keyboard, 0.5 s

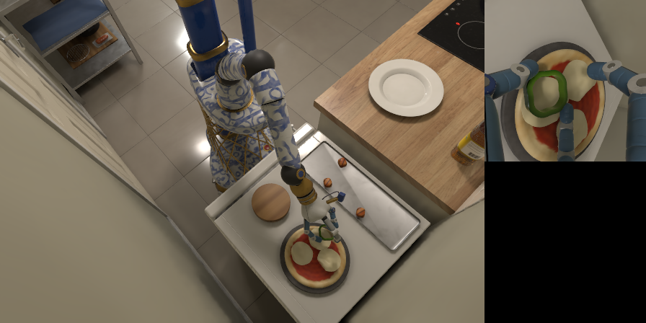R 167 1056 218, 45 67 -59, -52 -34 -79, 60, tips 0 -41 147, 30 18 146, -33 21 146. Base. Camera 1135, -10 90 42, 99 11 0

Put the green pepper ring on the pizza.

> a37 f18 s56 e6 x15
